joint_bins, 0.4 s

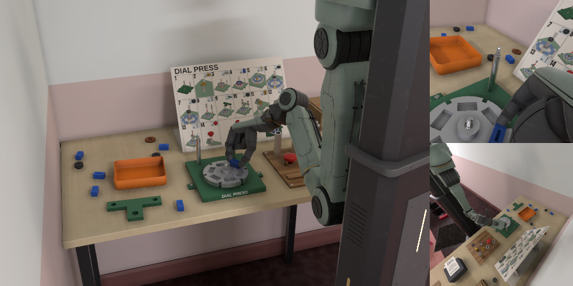R joints 18 -10 134 36 -95 -11, 457 47 841, -7 38 -92, 97 23 2, 16, tips 21 31 148, 20 79 150, 8 54 76, -13 52 68. Torso joints 578. Base. Camera -611 769 1588, 76 -46 -47, -52 -85 -1

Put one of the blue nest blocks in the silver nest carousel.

128 126 125 128 132 126 2 128 128 128 128 128 128 128 128 128 128 128 128 128 128 128 128
